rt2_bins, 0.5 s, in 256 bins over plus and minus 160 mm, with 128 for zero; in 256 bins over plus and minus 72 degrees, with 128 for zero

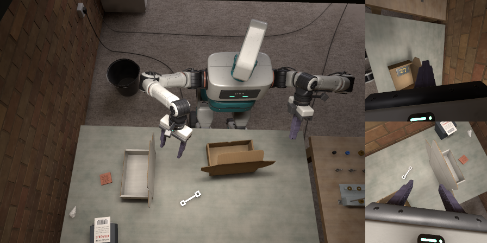R 475 -353 345, 34 -16 -93, -58 -81 -7, 80. L 431 180 371, 57 0 -82, 82 9 57, 0. Base. Camera 834 -317 1518, -39 1 -92, 2 100 1

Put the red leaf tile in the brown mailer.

0 144 19 128 129 128 104 97 128 128 128 128 128 128 255 128 128 128
